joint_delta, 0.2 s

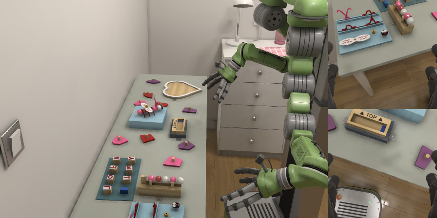R joints -7 -61 29 143 25 -87 110, 329 -166 173, 62 7 -78, 19 -98 6, 126, tips 18 -74 147, 18 74 147, -18 74 147, -18 -74 147. L joints 76 11 33 59 114 -139 56, 387 565 174, 76 -40 -52, -48 -88 -3, 126, tips 18 74 147, 18 -74 147, -18 -74 147, -18 74 147. Torso joints 706. Base. Camera 648 1430 899, -5 -89 -45, -100 6 -1

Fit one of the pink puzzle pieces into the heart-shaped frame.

R500498503504502494503500 L500496509499503497506500 T473 B500500500
